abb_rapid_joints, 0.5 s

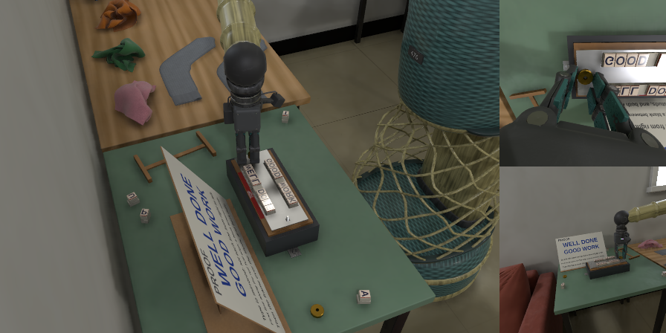R joints 103 18 78 96 102 81 -86, 713 110 87, 0 1 -100, 30 96 1, 29. Torso joints 487. Camera 973 863 822, -24 -67 -70, -94 35 -2
MoveAbsJ [103.4,17.7,78.2,96.2,101.9,80.8,-86.5], vmax, fine, tool0;
g_MoveTo 29.4;
Set_torso [487.1];

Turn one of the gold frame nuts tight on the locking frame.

MoveAbsJ [106.5,17.9,74.7,97.9,104.1,78.0,-33.4], vmax, fine, tool0;
g_MoveTo 17.9;
Set_torso [486.2];
